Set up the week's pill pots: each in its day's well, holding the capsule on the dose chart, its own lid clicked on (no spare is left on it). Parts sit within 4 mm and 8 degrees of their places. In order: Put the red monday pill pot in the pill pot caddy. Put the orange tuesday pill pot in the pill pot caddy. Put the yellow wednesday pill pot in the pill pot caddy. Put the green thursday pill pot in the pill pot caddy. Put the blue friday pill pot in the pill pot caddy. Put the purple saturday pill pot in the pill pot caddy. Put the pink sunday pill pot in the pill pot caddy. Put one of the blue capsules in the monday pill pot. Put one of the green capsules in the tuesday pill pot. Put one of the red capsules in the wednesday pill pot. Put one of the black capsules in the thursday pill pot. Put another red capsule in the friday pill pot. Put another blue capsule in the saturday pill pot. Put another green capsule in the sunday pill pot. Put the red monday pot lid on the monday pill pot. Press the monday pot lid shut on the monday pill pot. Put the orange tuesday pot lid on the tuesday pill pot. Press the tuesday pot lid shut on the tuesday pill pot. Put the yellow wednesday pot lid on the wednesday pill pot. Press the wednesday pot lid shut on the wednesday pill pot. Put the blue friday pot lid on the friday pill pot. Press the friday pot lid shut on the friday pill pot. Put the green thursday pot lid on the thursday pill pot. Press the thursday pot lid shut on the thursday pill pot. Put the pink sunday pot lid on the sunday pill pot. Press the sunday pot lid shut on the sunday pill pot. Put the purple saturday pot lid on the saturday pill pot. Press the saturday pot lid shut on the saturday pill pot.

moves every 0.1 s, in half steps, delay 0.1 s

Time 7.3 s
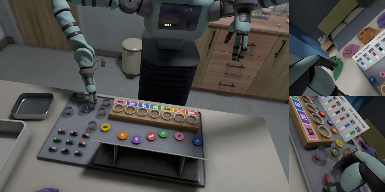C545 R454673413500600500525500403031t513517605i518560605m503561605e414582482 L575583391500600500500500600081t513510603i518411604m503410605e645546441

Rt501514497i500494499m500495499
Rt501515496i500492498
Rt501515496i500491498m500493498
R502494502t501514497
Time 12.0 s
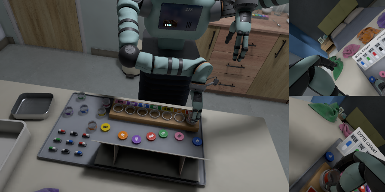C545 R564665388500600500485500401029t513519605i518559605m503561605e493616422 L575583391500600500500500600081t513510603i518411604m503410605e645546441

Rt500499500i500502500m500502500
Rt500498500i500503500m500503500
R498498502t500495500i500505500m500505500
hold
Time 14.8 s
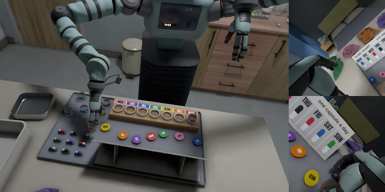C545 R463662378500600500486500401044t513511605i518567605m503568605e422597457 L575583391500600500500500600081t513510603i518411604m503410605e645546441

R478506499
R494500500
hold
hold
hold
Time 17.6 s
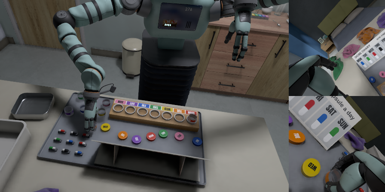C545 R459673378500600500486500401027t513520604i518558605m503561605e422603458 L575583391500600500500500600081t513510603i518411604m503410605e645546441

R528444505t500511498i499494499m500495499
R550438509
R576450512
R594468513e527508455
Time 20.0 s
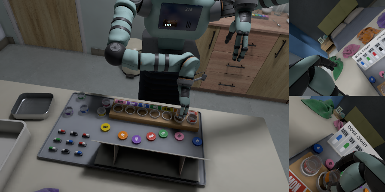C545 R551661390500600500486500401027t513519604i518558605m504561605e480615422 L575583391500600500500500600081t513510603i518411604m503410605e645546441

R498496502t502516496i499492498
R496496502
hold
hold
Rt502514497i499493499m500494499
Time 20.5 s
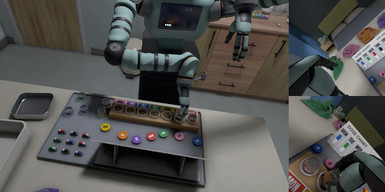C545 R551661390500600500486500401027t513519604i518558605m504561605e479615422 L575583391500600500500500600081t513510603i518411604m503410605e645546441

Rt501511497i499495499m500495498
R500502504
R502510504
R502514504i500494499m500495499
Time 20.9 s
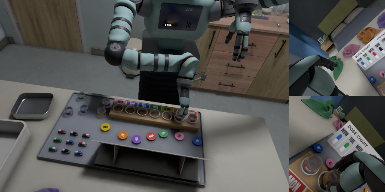C545 R551661390500600500486500401028t514519604i518559605m503561605e479615422 L575583391500600500500500600081t513510603i518411604m503410605e645546441

R500514502
R500512502t500506499i500497499m500498499
R500508502t500499500i499500500m500500499
R498504502i500501500m500501500
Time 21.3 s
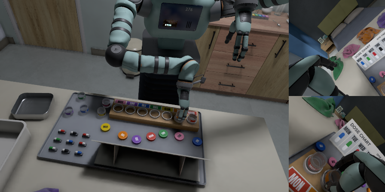C545 R551665390500600500486500401029t514519604i518559605m503561605e480617423 L575583391500600500500500600081t513510603i518411604m503410605e645546441

Rt500499500i500502500m500501500
Rt500498500i500502500m500502500
Rt500497500i500503500m500503500
Rt500495500i500505500m500505500
Rt499496500m501503500
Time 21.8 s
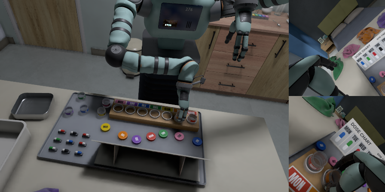C545 R551666390500600500486500401035t514516604i518563605m503564605e480617423 L575583391500600500500500600081t513510603i518411604m503410605e645546441

hold
R498488502
R498472502
R484462504500498500500t500498500i500502500m500501500
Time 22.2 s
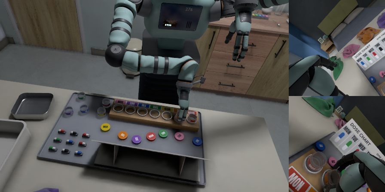C545 R551664390500600500486500401041t513513604i518566605m504567605e480617423 L575583391500600500500500600081t513510603i518411604m503410605e645546441

R454464505500496500500
R426474508500492500500
R404486511500488500500
R392494511500484500500
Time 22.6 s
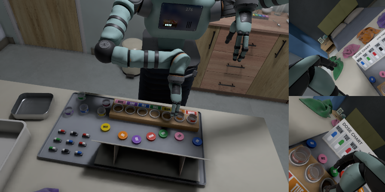C545 R539658391500600499490499400044t513511604i518568605m504568605e470614424 L575583391500600500500500600081t513510603i518411604m503410605e645546441

R390500509502482500500
R390502509502482502500
R392502511500482502500e398466567
R394502511500480500500
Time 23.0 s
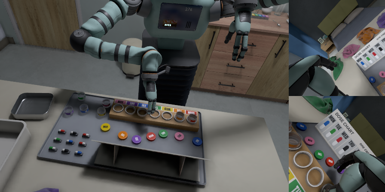C545 R515658393500600500504500400044t513511604i518568605m504568605e444610435 L575583391500600500500500600081t513510603i518411604m503410605e645546441

R392502511500480500500
R392502509500482500500
R392504509500482500500
R392504511500484500500
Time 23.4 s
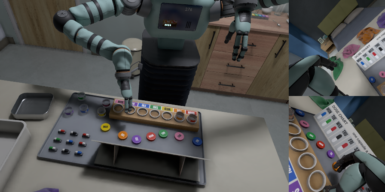C545 R490660395500600500519500402044t513511604i518568605m504568605e425600453 L575583391500600500500500600081t513510603i518411604m503410605e645546441

R396506511500486500500
R410508508500488500500
R436512506
R464510503500496502500
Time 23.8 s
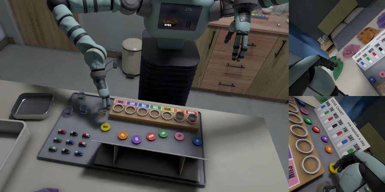C545 R469662397500600499529499404044t513511604i518568605m504568605e417589469 L575583391500600500500500600081t513510603i518411604m503410605e645546441

R486504502
hold
hold
hold
hold
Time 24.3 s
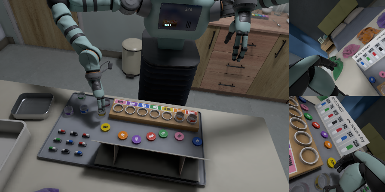C545 R465663397500600500530500405044t513511604i518568605m504568605e416587471 L575583391500600500500500600081t513510603i518411604m503410605e645546441

R504496502
R506496502
hold
hold
hold
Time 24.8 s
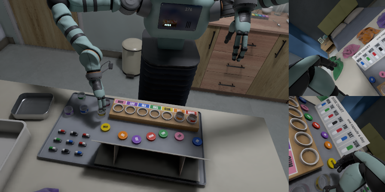C545 R466663397500600500530500405044t513511604i518568605m504568605e416588471 L575583391500600500500500600081t513510603i518411604m503410605e645546441

R502516502
R502534502t500503500i500497500m500497500
R502536502t500505500m500499500
R500528502t500502500i500498500m500498500
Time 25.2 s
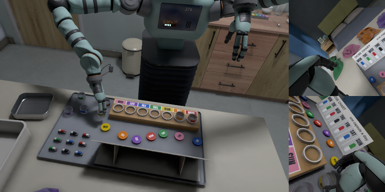C545 R466668397500600500530500405042t513512604i518567605m504566605e416590470 L575583391500600500500500600081t513510603i518411604m503410605e645546441

R500518502500500500500t500505500i500495500m500495500
R502510504i500495500
Ri500495500m500495500
R502498502t500504500i500495500m500495500
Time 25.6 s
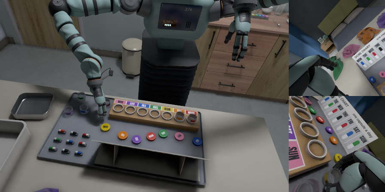C545 R466673397500600500530500405033t513517604i518562605m504562605e417594469 L575583391500600500500500600081t513510603i518411604m503410605e645546441

Rt500499500i500497500m500501500
Rt500505499i500497499m500499499
Rt501512498i499494499m500497499
hold
Rt500509499i500495499
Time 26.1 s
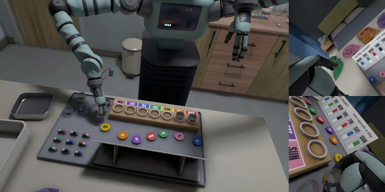C545 R466673397500600500530500405030t513517604i518559605m504561605e417594469 L575583391500600500500500600081t513510603i518411604m503410605e645546441

Rt500510498i500494498
hold
Rt500512497i499492498m500495499
R502486502500502500500
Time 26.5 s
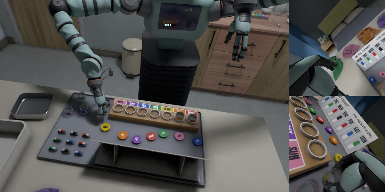C545 R466673397500600500530500405029t513518604i518559605m503561605e417594469 L575583391500600500500500600081t513510603i518411604m503410605e645546441

R504466502
R518450502500504500500
R542440499500508500500e506478482
R570444496500512500500e513500464
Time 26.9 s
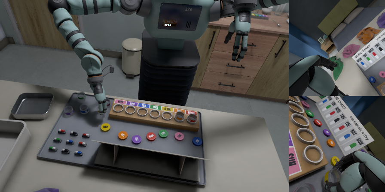C545 R467667397500600500528500404029t513518604i518559605m503560605e416591470 L575583391500600500500500600081t513510603i518411604m503410605e645546441

R592460495500518500500t501513497i500491498m500494498
R604476493500520500500t501515497i500490498
R608488493500520500500t501517496i500489498m501493498
R610494495500520500500
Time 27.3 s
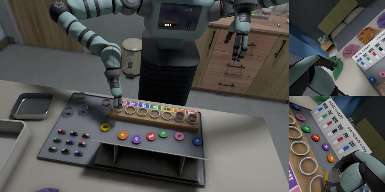C545 R486658395500600500516500401028t513518604i518559605m503560605e422596458 L575583391500600500500500600081t513510603i518411604m503410605e645546441

R610496495500522500500
R608498495498522500500
R608498495498520500500e602534421
R608498495500518500500
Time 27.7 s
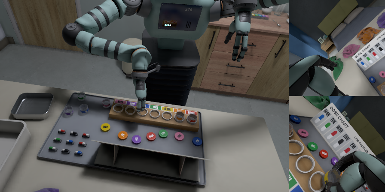C545 R510658394500600500500500400028t513518604i518559605m504560605e439608439 L575583391500600500500500600081t513510603i518411604m503410605e645546441

R606500495500516500500
R590506496498514500500
R562510498498508500500
R534508501
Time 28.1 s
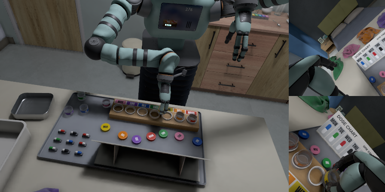C545 R533659392500600500487500401028t513518604i518559605m504560605e462613426 L575583391500600500500500600081t513510603i518411604m503410605e645546441

R512502502
hold
hold
hold
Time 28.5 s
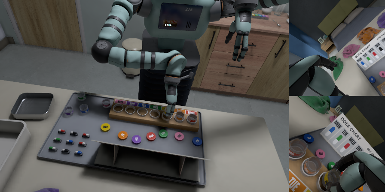C545 R538661392500600500486500401028t513518604i518559605m504560605e467615425 L575583391500600500500500600081t513510603i518411604m503410605e645546441

hold
R498496502500502500500
R496496502
hold
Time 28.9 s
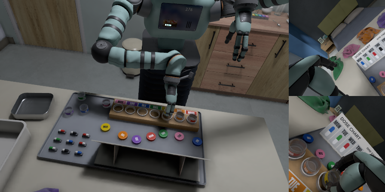C545 R538661392500600500485500401028t513518604i518559605m504560605e467615425 L575583391500600500500500600081t513510603i518411604m503410605e645546441

hold
hold
R498506502t502517496
R498514502
R500516502
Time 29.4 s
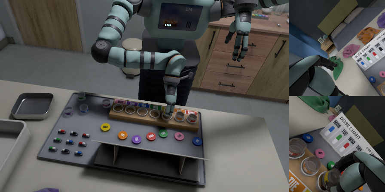C545 R537661392500600500485500401028t513518604i518559605m504560605e466615425 L575583391500600500500500600081t513510603i518411604m503410605e645546441

R500514502t501511498i499493498m500496499
R500510502t500504500i500498500m500499500
R500506502t500499500i500501500m500501500
Rt500499500i500501500m500501500
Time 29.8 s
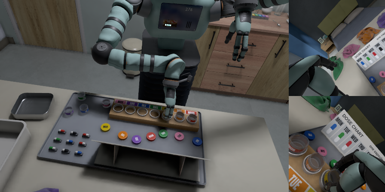C545 R537665392500600500485500401029t513518605i518559605m504560605e467617426 L575583391500600500500500600081t513510603i518411604m503410605e645546441

Rt500499500i500502500m500502500
Rt500498500i500502500m500503500
Rt500495500i500507500m500505500
Ri500506500
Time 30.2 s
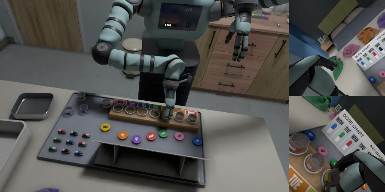C545 R537666392500600500485500401035t513515605i519562606m503563605e467618426 L575583391500600500500500600081t513510603i518411604m503410605e645546441

Rt500498500i499504500
R498490504
R498476504
R490464504t500499500i500501500m500502500
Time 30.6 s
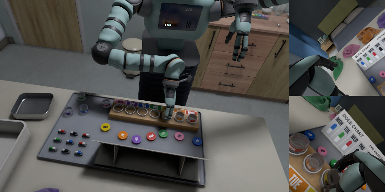C545 R537664392500600500485500401042t513512605i518567606m503566605e466617426 L575583391500600500500500600081t513510603i518411604m503410605e645546441

R466464511
R441472520
R419482526t500499500
R405492529
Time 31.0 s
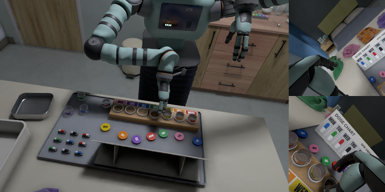C545 R528658394500600499485499401044t513511605i518567606m503568605e459613427 L575583391500600500500500600081t513510603i518411604m503410605e645546441

R399498531
R401500531
R403502529e416464566
R403502529
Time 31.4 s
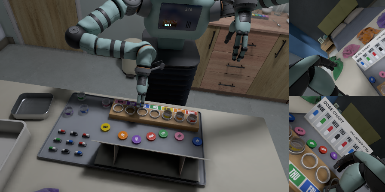C545 R506658401500600499485499401044t513511605i518568606m503568605e438609440 L575583391500600500500500600081t513510603i518411604m503410605e645546441

R403502531
R401502531
R403502531
R403500529
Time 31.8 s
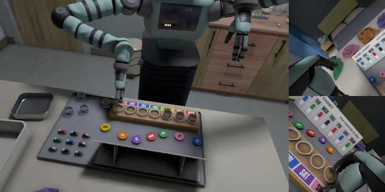C545 R483659407500600499485499401044t513511605i518568606m503568605e422599458 L575583391500600500500500600081t513510603i518411604m503410605e645546441

R403500529 L502498502
R405502531
R405502531
R405502529
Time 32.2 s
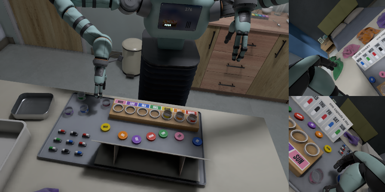C545 R461660414500600499485499401044t513511605i518568606m503568605e415582477 L575583391500600500500500600081t513510603i518411604m503410605e645546441

R407504529
R417508526
R441512520
R466510513
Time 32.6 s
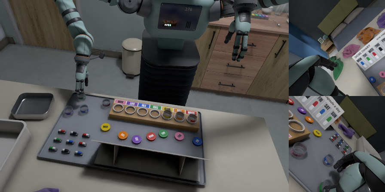C545 R442662419500600500485500401044t513511605i518568606m503568605e416568488 L575583391500600500500500600081t513510603i518411604m503410605e645546441

R486504506
hold
hold
hold
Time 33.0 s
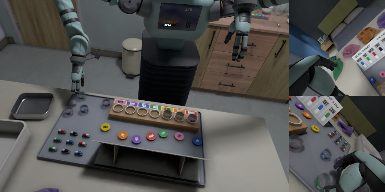C545 R438663420500600500485500401044t513511605i518568606m503568605e416567489 L575583391500600500500500600081t513510603i518411604m503410605e645546441

hold
R504496502
hold
R504496502
hold
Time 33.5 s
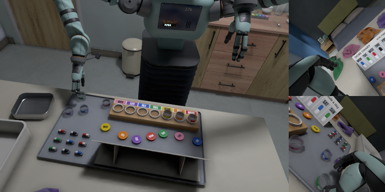C545 R439663420500600500485500401044t513511605i518568606m503568605e416567489 L575583391500600500500500600081t513510603i518411604m503410605e645546441

hold
R502516502
R504534500t500503500i500497500m500497500
R504534500t500504500m500499500
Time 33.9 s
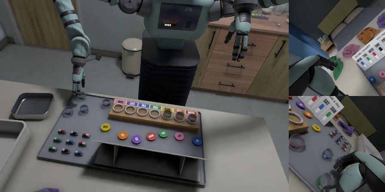C545 R439666420500600500485500401044t513511605i518567606m503568605e416568489 L575583391500600500500500600081t513510603i518411604m503410605e645546441

R500528502t500509499i500495499m500497499
R502518504t500504500i500496500m500496500
R502510504t500504500i500495500m500495500
Rt500503500i500496500
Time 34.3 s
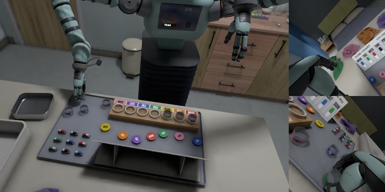C545 R439672420500600500485500401033t513517604i518562605m503564605e415575486 L575583391500600500500500600081t513510603i518411604m503410605e645546441

Rt500504500i500495500m500495500
Rt500499500i500501500m500495500
Rt500504499i500498499m500500499
Rt500511497i500494498m500499499
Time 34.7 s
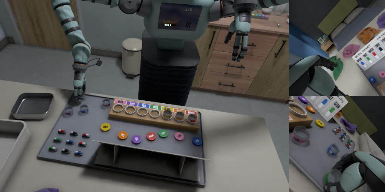C545 R439673420500600500485500401031t513517605i518560605m503560605e414575486 L575583391500600500500500600081t513510603i518411604m503410605e645546441

Rt501516496i500491498m500498499
Rt501514497m500496499
Ri499491498m500495499
R502494502i499490498
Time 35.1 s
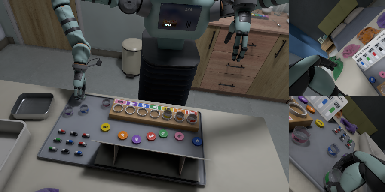C545 R439673420500600500485500401028t513520604i518559605m503562605e414575486 L575583391500600500500500600081t513510603i518411604m503410605e645546441

R502480500t501513497
R506460500t501514497
R524444495
R548440489
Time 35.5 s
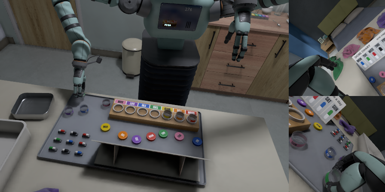C545 R440667420500600500485500401028t513520604i518559605m503561605e415572487 L575583391500600500500500600081t513510603i518411604m503410605e645546441

R570452482t502515496
R587466476
R595482471
R597492469e500572430
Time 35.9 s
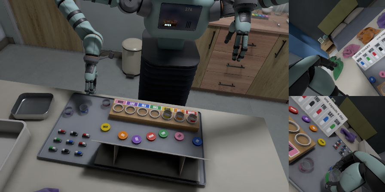C545 R456658415500600500485500401027t513520604i518559605m503561605e415573484 L575583391500600500500500600081t513510603i518411604m503410605e645546441

R597496471e512578420
R597496473e522582417
R597496473e536576411
R599496471
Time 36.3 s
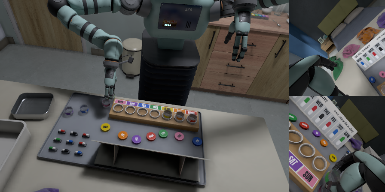C545 R478658408500600500485500401027t513520604i518559605m503561605e417591468 L575583391500600500500500600081t513510603i518411604m503410605e645546441

R599496471
R597496471
R597498473
R597498473
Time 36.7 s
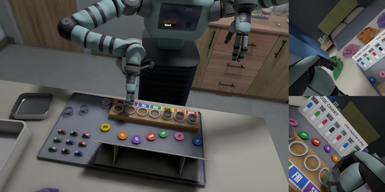C545 R500658401500600500485500401027t513520604i518559605m503561605e430605448 L575583391500600500500500600081t513510603i518411604m503410605e645546441

R595500473
R589502476
R568506482
R542510491
